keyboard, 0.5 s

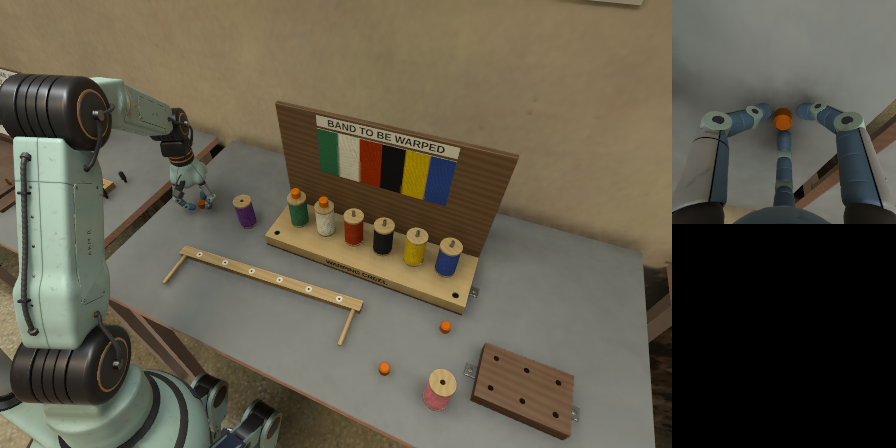R -409 734 749, -1 100 0, -87 0 49, 34, tips 0 -25 147, 21 12 146, -22 13 147. Base. Camera 753, -3 75 66, 100 4 0

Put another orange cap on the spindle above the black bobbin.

> d1 x10 thumb 0 4 0 index -4 -2 0 middle 4 -2 0
